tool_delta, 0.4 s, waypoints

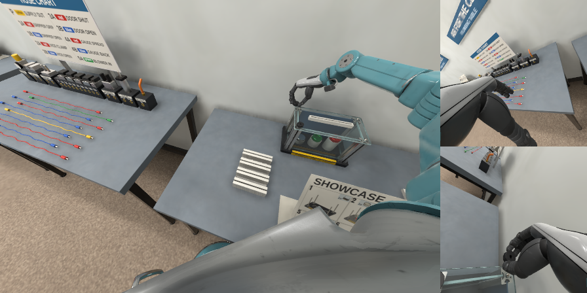R 350 404 575, -1 100 0, -60 -1 80, 19, tips 15 30 124, 25 63 125, 6 64 125. L -480 178 142, 0 100 0, 34 0 -94, 96, tips 15 12 123, 21 -106 124, 4 -106 125. Base. Head -20 52. Camera 1391, 0 79 62, 100 0 0

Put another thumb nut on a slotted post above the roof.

R470488509501499493485t502524491i498488496m500489495 L500500500 B500500500
